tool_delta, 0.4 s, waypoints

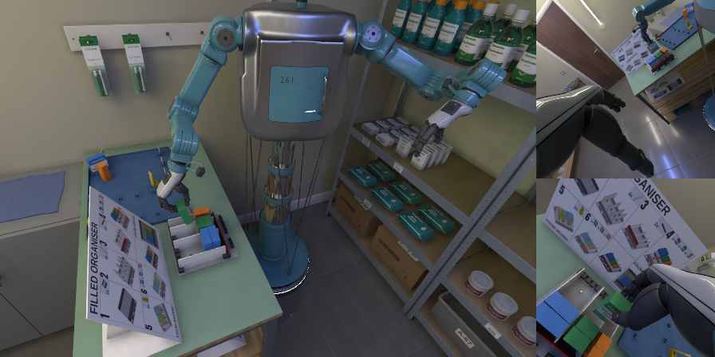R -238 672 665, 26 96 13, -85 29 -43, 21, tips 15 29 124, 21 66 125, 4 65 126. L 495 436 722, 0 100 0, 84 0 55, 96, tips 15 12 123, 21 -106 124, 4 -106 125. Base. Camera 857, 4 63 77, 100 -6 0

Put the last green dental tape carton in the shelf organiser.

R503509548499502502486t501510498i500494499m500496499 L501500500500500500500t500500500i500500500m500500500 B500500500
